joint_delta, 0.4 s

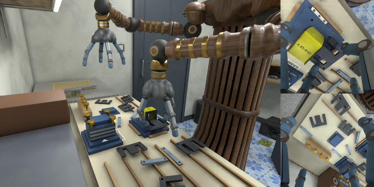R joints 42 94 -83 94 94 -96 -38, 731 -207 281, 0 0 -100, 0 100 0, 195, tips 0 -110 179, 109 0 179, 0 109 179, -109 0 179. L joints 47 83 -100 112 79 -84 70, 618 176 81, 0 0 -100, -100 -5 0, 75, tips 0 46 179, 115 0 177, 0 -48 180, -119 0 176. Torso joints 367. Camera 951 687 391, -42 -85 -31, -90 44 2

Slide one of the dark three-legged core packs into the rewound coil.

Rt500500500m500500500 L502494493499491506499485t500471487i500500500m500542478r500500500
